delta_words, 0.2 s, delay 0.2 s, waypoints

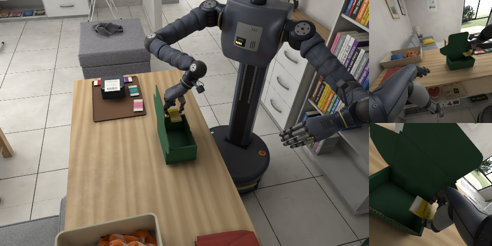R -27 803 968, 0 100 1, -97 0 -26, 26, tips 16 18 124, 16 73 126, 6 45 63, -10 43 56, -22 41 51. L 398 663 699, -32 86 39, 90 14 41, 96, tips 15 12 123, 21 -106 124, 4 -106 125, -13 -107 122, -28 -104 102. Base. Camera 927, 2 67 74, 100 -3 0

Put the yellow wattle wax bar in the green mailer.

R right 15 up 2 near 85 tipaway 0 close 15t502524494i502477494m500499500r500500500l500500500 L right 0 tipaway 0i500500500m500500500r500500500 B500500500
